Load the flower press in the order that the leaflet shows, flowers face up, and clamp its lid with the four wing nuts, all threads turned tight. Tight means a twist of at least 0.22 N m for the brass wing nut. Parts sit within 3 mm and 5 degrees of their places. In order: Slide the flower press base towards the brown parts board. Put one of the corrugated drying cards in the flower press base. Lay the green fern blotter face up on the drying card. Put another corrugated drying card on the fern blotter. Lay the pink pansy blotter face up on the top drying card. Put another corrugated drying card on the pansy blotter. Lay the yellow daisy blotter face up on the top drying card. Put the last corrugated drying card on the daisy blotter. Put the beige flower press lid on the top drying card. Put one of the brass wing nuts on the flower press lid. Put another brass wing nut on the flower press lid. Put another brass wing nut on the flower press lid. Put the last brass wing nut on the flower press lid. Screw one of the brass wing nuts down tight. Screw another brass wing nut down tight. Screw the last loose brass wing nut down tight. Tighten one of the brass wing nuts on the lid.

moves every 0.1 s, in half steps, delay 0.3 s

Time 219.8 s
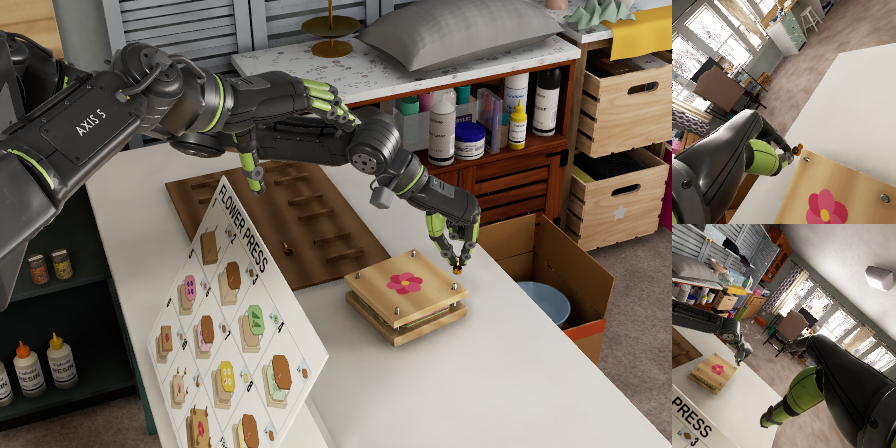C533 R490614468534590526573457554096t515488623i521606624m504607625r487607622l472605602e428583371 L545692524513599498402513516000t515459624i516447626m506455563r490457556l478459551e446651563

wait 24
L496500501
L496502501
L497504503
L497506503
L496508501497500499500
L496508501
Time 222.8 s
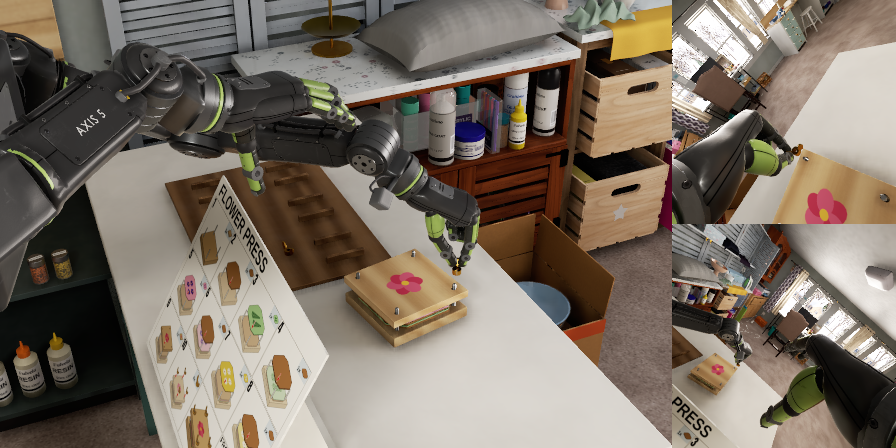C533 R490614468534590526573457554096t515488623i521606624m504607625r487607622l472605602e428583371 L545693524513599498402513516000t515459624i516447626m506455563r490457556l478459551e446652563

L494508502498500501500
L494508502
L495508504
L497508503
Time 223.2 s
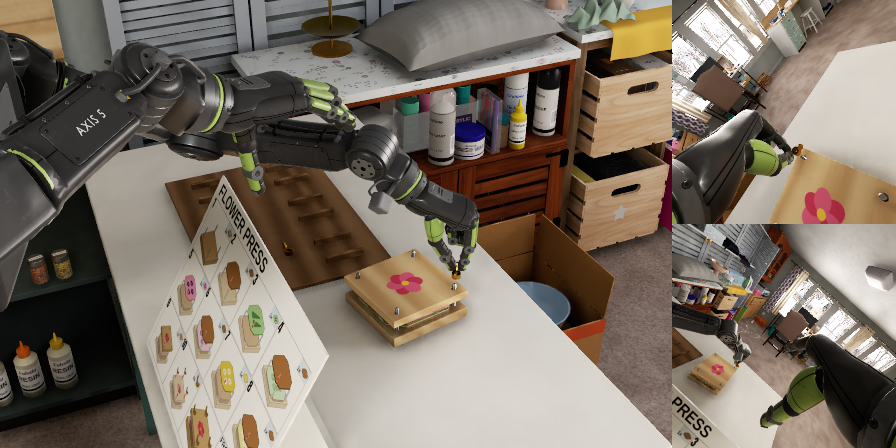C533 R490614468534590526573457554096t515488623i521606624m504607625r487607622l472605602e428583371 L544695524513599497402513515000t515459624i516447626m506455563r490457556l478459551e445653563

L496508501
L496508499497500499500
L496508501
L499508503
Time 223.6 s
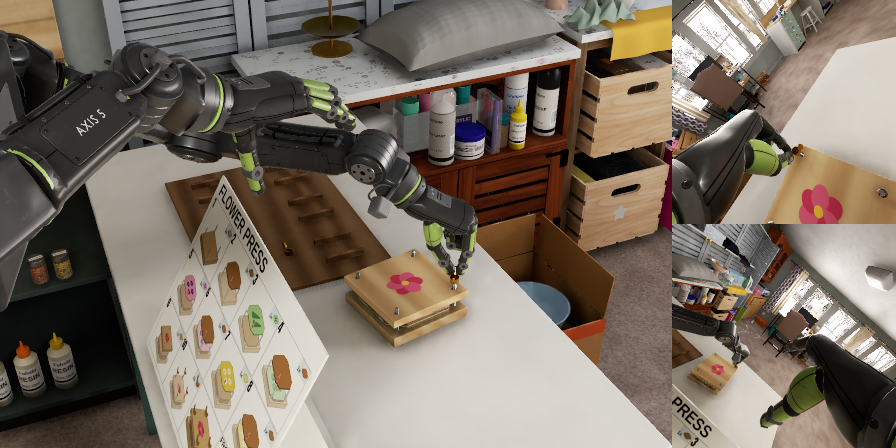C533 R490614468534590526573457554096t515488623i521606624m504607625r487607622l472605602e428583371 L544698524513599497402513515000t515459624i516447626m506455563r490457556l478459551e444654563

L498508501
L496508499
L498498501
hold
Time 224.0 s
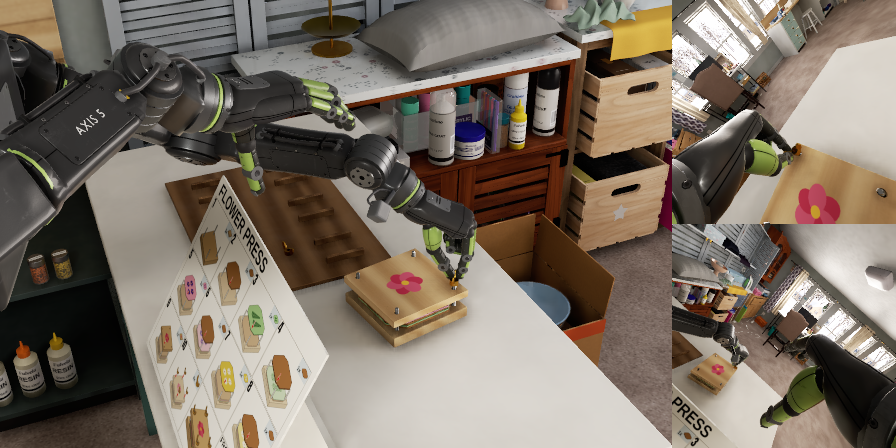C533 R489614468534590526573457554096t515488623i521606624m504607625r487607622l472605602e428583371 L544699524513599496402514515000t515459624i516447626m506455563r490457556l478459551e444655563

hold
hold
hold
hold
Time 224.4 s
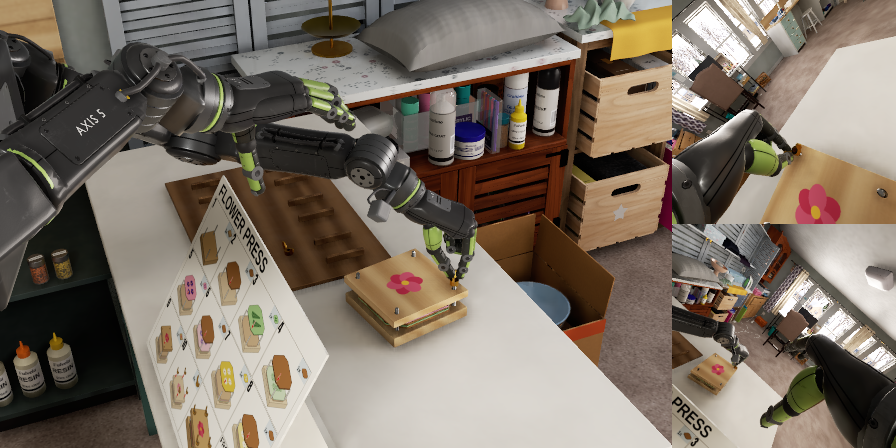C533 R490614468534590526573457554096t515488623i521606624m504607625r487607622l472605602e429583371 L544699524513599496402514515000t515459624i516447626m506455563r490457556l478459551e444654562

hold
hold
hold
hold
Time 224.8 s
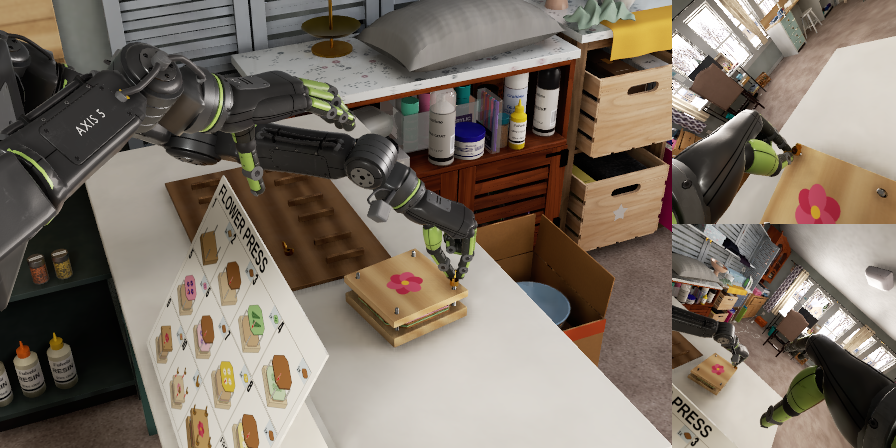C533 R489614468534590526573457554096t515488623i521606624m504607625r487607622l472605602e428583371 L544699524513599496402514515000t515459624i516447626m506455563r490457556l478459551e444654563

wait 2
L496500499
hold
L498498501
L499496503
hold
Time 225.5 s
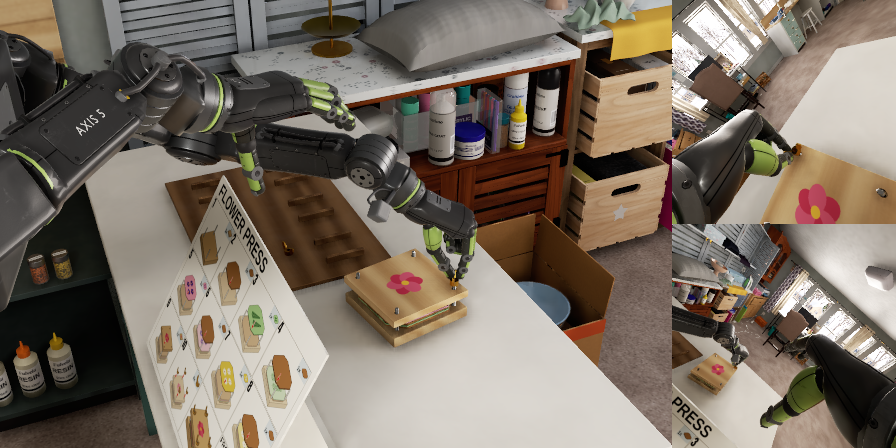C533 R490614468534590526573457554096t515488623i521606624m504607625r487607622l472605602e428583371 L544699524513599496402514515000t515459624i516447626m506455563r490457556l478459551e444655563

hold
L498494501
hold
L501496502
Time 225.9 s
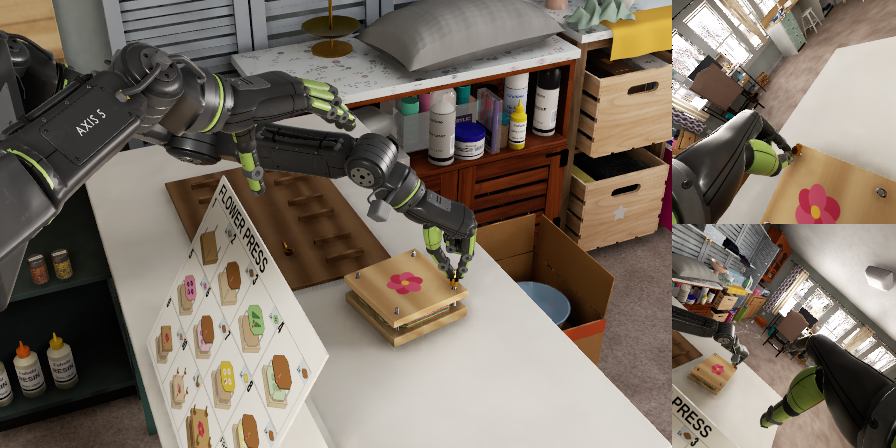C533 R490614468534590526573457553096t515488623i521606624m504607625r487607622l472605602e428583371 L544699524513599496402513515000t515459624i516447626m506455563r490457556l478459551e444654563

L501500502
hold
L497500499
hold
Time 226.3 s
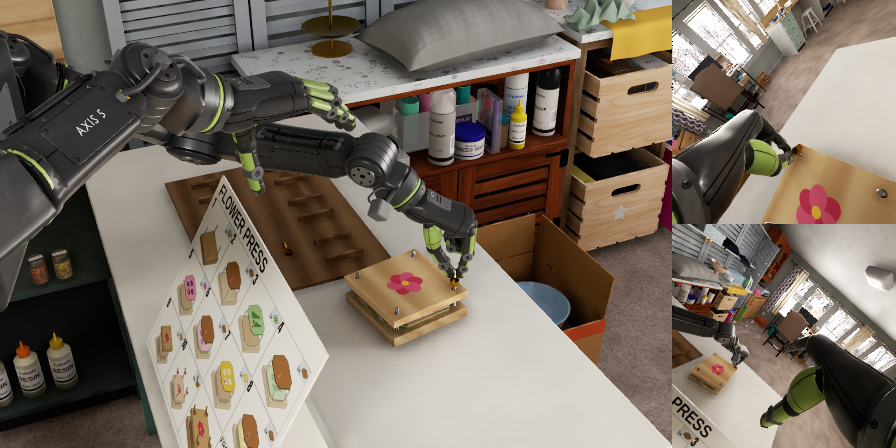C533 R490614468534590526573457554096t515488623i521606624m504607625r487607622l472605602e428583371 L544698524513599496402513515000t515459624i516447626m506455563r490457556l478459551e444654562

L498502501
L496502499
L496500499
L498500501
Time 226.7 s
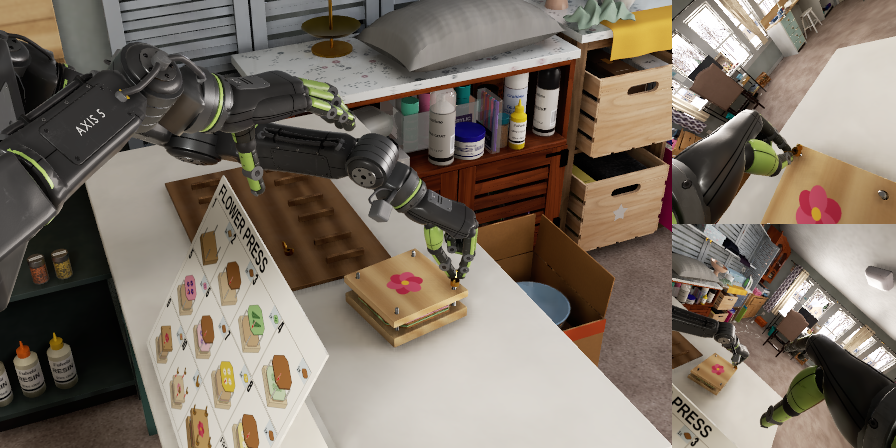C533 R489614468534590526573457554096t515488623i521606624m504607625r487607622l472605602e428583371 L544699524513599496402514515000t515459624i516447626m506455563r490457556l478459551e444654562

Lt504488496i503515494
L498498501
L498498501
hold
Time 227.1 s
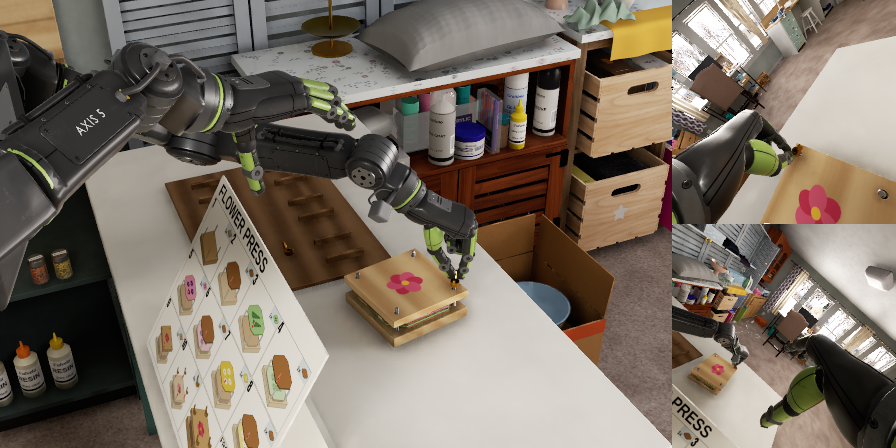C533 R490614468534590526573457554096t515488623i521606624m504607625r487607622l472605602e428583371 L544699524513599496402513515000t515459624i516447626m506455563r490457556l478459551e444654562

L497500499
hold
L498502501
hold
L498504501
hold
L498502501503500501500
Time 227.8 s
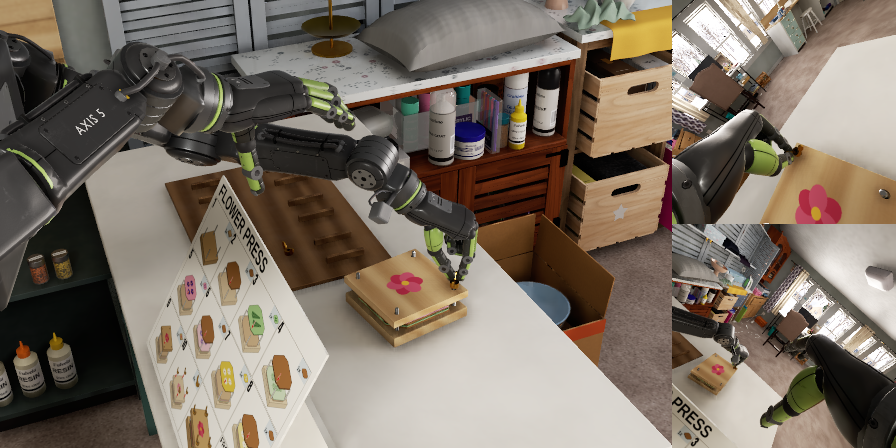C533 R489614468534590526573457554096t515488623i521606624m504607625r487607622l472605602e428583371 L545699524513599496402514515000t516460624i518447625m506455563r490457556l478459551e444654562

hold
L496502501
hold
L497500503
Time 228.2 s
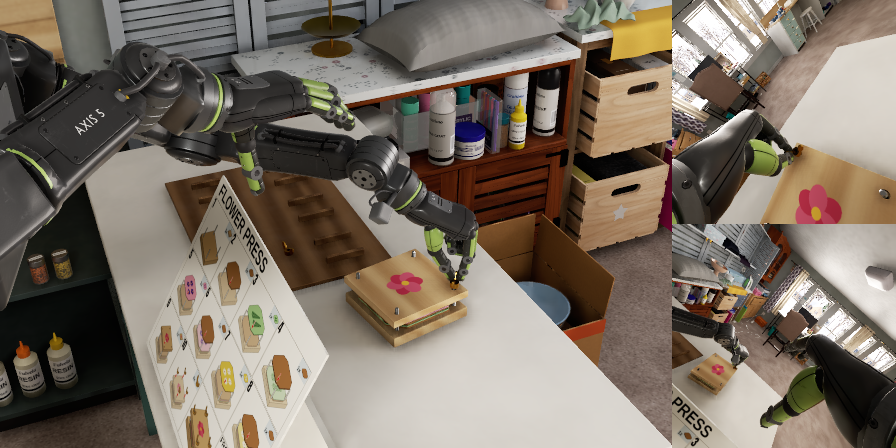C533 R490614468534590526573457554096t515488623i521606624m504607625r487607622l472605602e429583371 L545699524513599497402513515000t516460624i518447625m506455563r490457556l478459551e445654562

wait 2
L496500501
L497498503
hold
L498494501
L496494501
L496496501
hold
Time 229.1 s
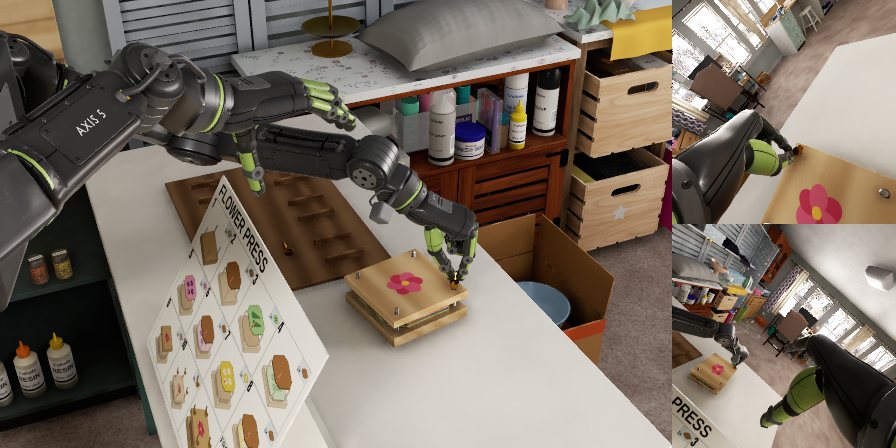C533 R490614468534590526573457553096t515488623i521606624m504607625r487607622l472605602e428583371 L545699524512599497402513515000t516460624i518447626m506455563r490457556l478459551e445654562

L498498501t504487495i501514494
L498500501
L498502501
hold
hold
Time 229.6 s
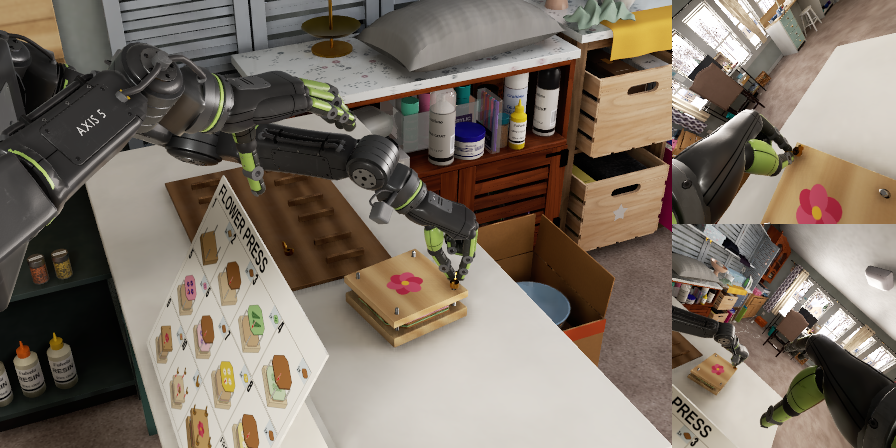C533 R489614468534590526573457554096t515488623i521606624m504607625r487607622l472605602e428583371 L545699524513599497402513515000t516460624i518447625m506455563r490457556l478459551e444654562

L498502501
L497500499
L496498499
L494498500
L494496502
L496496501
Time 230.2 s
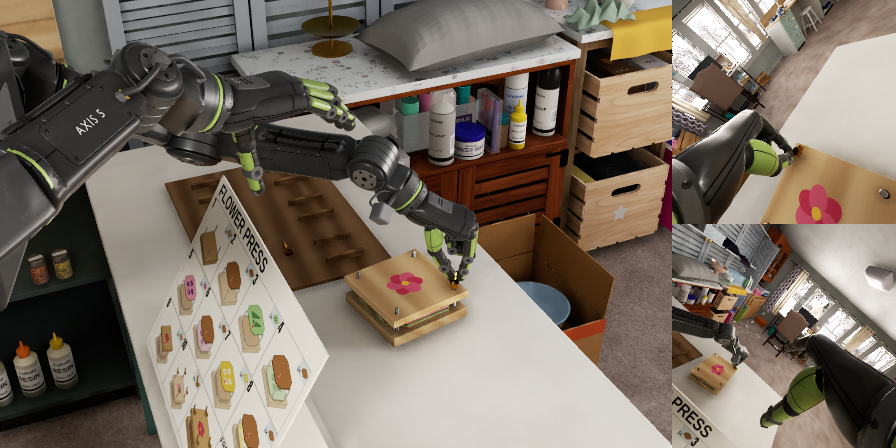C533 R490614468534590526573457554096t515488623i521606624m504607625r487607622l472605602e429583371 L545699524513599497402513515000t516460624i517447625m506455563r490457556l478459551e445654562

L498498501
hold
L498500501
hold
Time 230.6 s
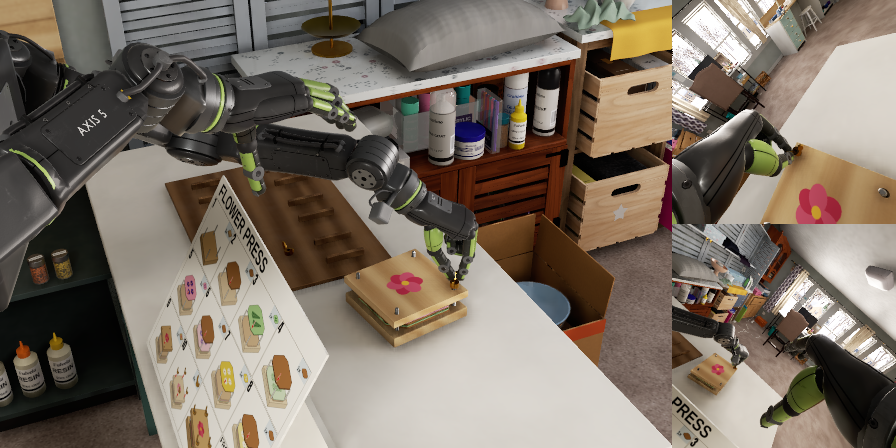C533 R490614468534590526573457554096t515488623i521606624m504607625r487607622l472605602e428583371 L544699524513599497402513515000t516459624i517447625m506455563r490457556l478459551e444654562

L498502501
hold
L498502501
hold
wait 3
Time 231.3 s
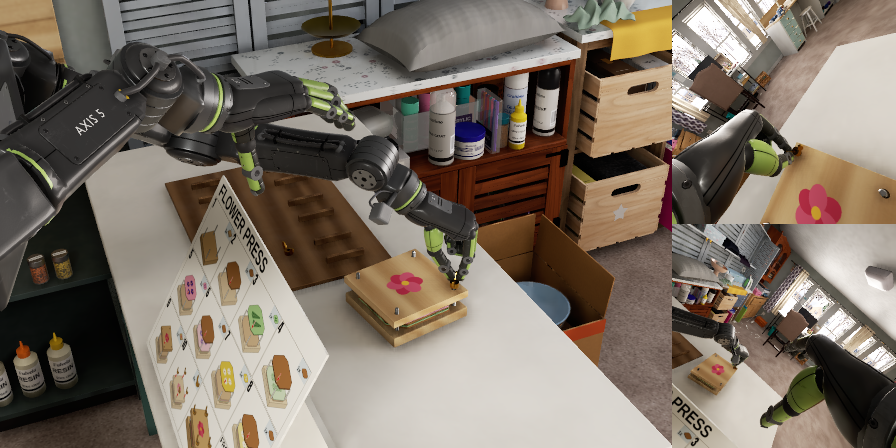C533 R489614468534590526573457554096t515488623i521606624m504607625r487607622l472605602e429583371 L544699524513599497402513515000t516460624i517447625m506455563r490457556l478459551e445654562

L497500503
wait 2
L497498503
L497496505
L497496505
L499494504
hold
L499496503
L498498501
hold
L498500501
